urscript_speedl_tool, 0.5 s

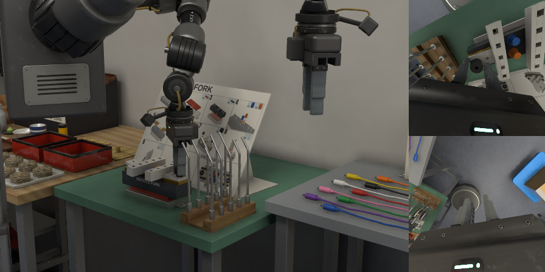R 181 198 1007, -1 100 0, 16 0 -99, 28. L -63 448 1465, 0 100 0, -25 0 97, 34. Base. Camera 549, 0 24 97, 100 0 0

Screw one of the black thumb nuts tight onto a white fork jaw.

speedl(in_tool([0.000, 0.000, 0.000, 0.00, 0.00, 0.00]), a=5) # right
rq_move(190) # right
speedl(in_tool([0.000, -0.001, 0.000, 0.01, 0.00, -2.17]), a=5) # left
rq_move(177) # left
set_base([0.000, 0.000, 0.000])
